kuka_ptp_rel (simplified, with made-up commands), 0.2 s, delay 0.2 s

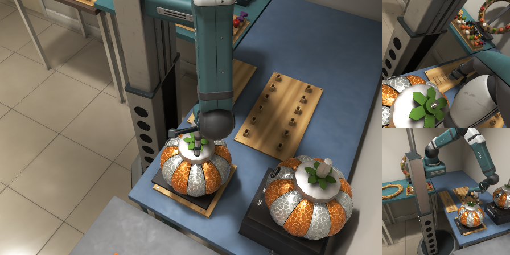R joints 62 55 95 69 -171, 227 -353 237, -10 -2 -100, -36 93 2, 72, tips 15 -12 123, 15 106 124, 7 44 74. Torso joints 935. Base. Camera 419 -863 978, -23 56 -79, 92 38 0

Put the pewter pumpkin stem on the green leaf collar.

PTP_REL {A1 -4.50, A2 -2.94, A3 7.13, A4 -5.14, A5 -0.68}
GRIP(41.8)
SET_thumb({thumb_x 0.1, thumb_y 6.4, thumb_z 0.5})
SET_index({index_x 0.0, index_y -11.2, index_z 0.4})
